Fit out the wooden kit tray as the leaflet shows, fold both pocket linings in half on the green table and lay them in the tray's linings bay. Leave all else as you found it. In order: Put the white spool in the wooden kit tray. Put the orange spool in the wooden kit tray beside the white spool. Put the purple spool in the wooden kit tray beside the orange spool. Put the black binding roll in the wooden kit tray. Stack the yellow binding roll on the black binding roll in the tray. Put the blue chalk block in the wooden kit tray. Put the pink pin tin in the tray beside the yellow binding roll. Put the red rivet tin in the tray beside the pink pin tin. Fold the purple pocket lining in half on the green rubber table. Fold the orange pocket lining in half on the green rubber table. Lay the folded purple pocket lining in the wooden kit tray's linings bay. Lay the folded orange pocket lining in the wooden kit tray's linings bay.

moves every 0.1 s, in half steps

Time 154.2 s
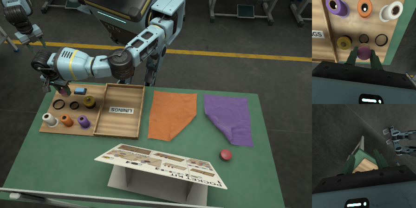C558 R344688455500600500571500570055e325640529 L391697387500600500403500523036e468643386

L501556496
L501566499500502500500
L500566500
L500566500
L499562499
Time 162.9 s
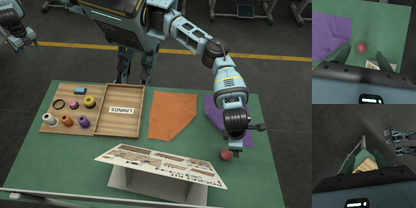C558 R337689449500600500565500576055e313639521 L587692319534594492477500403076e564642399

hold
hold
hold
hold
hold
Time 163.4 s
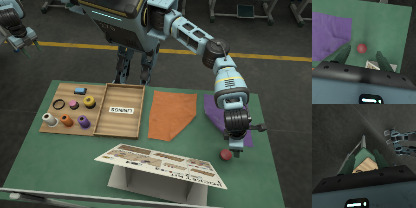C558 R338688449500600500565500576055e313639520 L587693318533594492476500403076e564642399

hold
hold
L500512500
L497528500
L499548499
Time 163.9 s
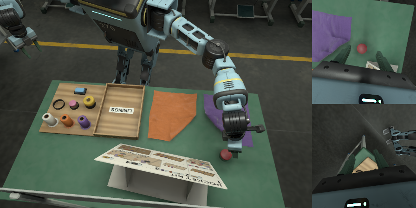C558 R338688449500600500565500576055e313639520 L587696318534594492477500403076e564643399

L500560500
L500552500
L500534500
L499518499
hold
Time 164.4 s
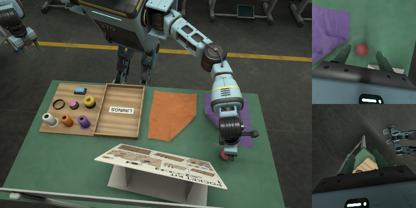C558 R338688449500600500565500576055e313639521 L587707318534594492477500403076e563647398

hold
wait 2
L499508501
L499520501
L497536500
L494550500
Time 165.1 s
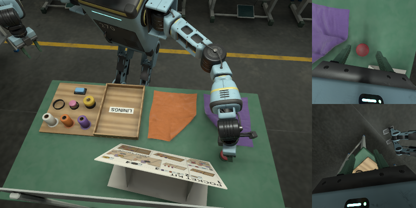C558 R338688449500600500565500576055e313639521 L587711318533594492477500403076e563648398

L497550500499502501500
L499544501
L499538501
L500538500
L500530500
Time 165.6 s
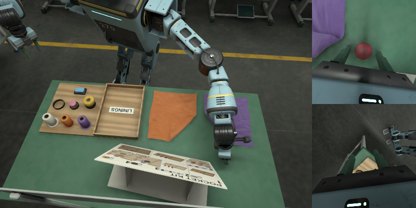C558 R338688449500600500565500576055e313639521 L586722318533594491476500403076e561653397

L500522500
L500512500
hold
hold
L500500500500500500470
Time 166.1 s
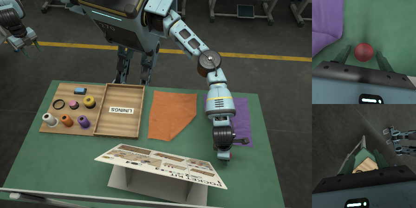C558 R338688449500600500565500576055e313639521 L586726318533594491476499403076e560654397

hold
hold
hold
hold
hold
L500486500500500500496
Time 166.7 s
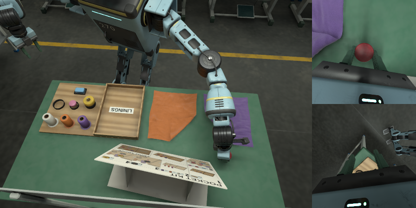C558 R338688449500600500565500576055e313639521 L586726318533594491476499403049e560654397

L497470500
L494442500e516470509
L488420505e522458512
L467414510500506500500e531462525
L444424517501514499500
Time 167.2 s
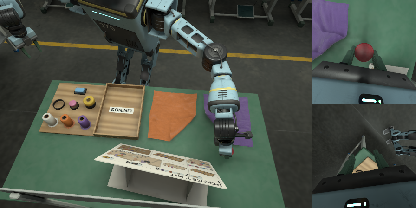C558 R338688449500600500565500576055e313639521 L582710319533594490474499403049e566647400

L422448524501524499500
L405468528500532500500
L396486532501536501500
L393496533501534501500
L391502531501532501500
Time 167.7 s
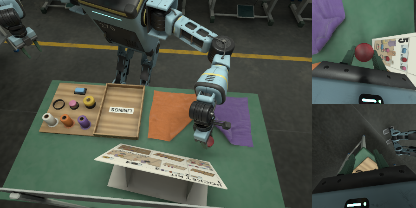C558 R338688449500600500565500576055e313639520 L557702327529594482448500414049e572644407

L391502531501532501500
L393502533501532501500
L391502534500532500500e486494485
L390502533500532500500
L391500531501532501500
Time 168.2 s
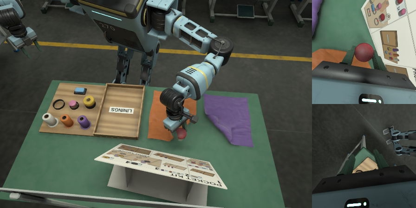C558 R338688449500600500565500576055e313639520 L531702335524594474427500431049e570644404

L393502533503532500500
L393500533500532500500
L391500534500532500500e464496468
L393500535500532500500e454494464
L393498533501532501500
